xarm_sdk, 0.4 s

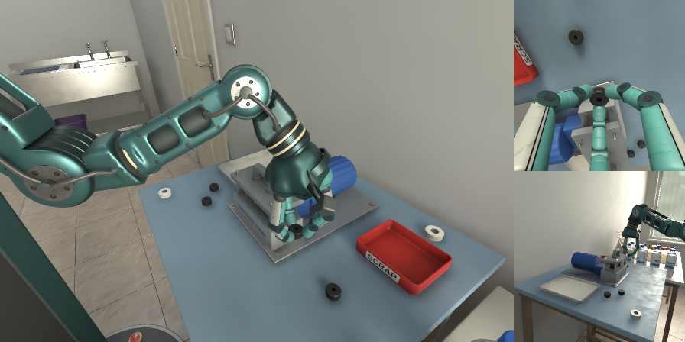R 523 216 110, -1 0 -100, -100 -8 1, 20, tips 0 -18 153, 15 9 152, -16 9 153. Base. Camera 591 -112 435, -32 79 -52, 94 33 -6
arm.set_servo_cartesian([523.4, 216.0, 110.3, 179.5, 0.0, -85.6])
arm.set_gripper_position(113)
arm.move_thumb(0.0, -18.1, 152.7)
arm.move_index(15.4, 8.9, 151.7)
arm.move_middle(-16.1, 9.3, 152.7)
base.move(0.0, 0.0, 0.0)

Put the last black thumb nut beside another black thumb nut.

arm.set_servo_cartesian([538.9, 205.9, 33.8, 180.2, -0.2, -90.5])
arm.set_gripper_position(25)
arm.move_thumb(0.0, -2.1, 144.7)
arm.move_index(-2.6, -1.1, 141.7)
arm.move_middle(3.9, -3.7, 140.7)
